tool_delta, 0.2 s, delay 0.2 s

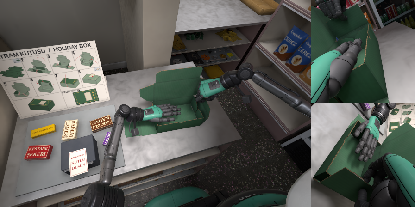R 248 580 436, 0 98 18, -99 3 -15, 0, tips 17 32 106, 20 46 106, 6 45 63, -10 42 56, -22 42 51. L 74 691 370, 47 88 -2, -82 43 -37, 28, tips 53 -105 73, 27 -144 97, 4 -153 102, -18 -145 98, -40 -123 85. Base. Camera 696, 4 81 58, 100 -5 0

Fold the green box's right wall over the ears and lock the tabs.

R498502500500500500500t500499500i500501500m500500500r500499500l500500500 L502510518503503499499t496498500i500500500r500501500l500499499 B500500500
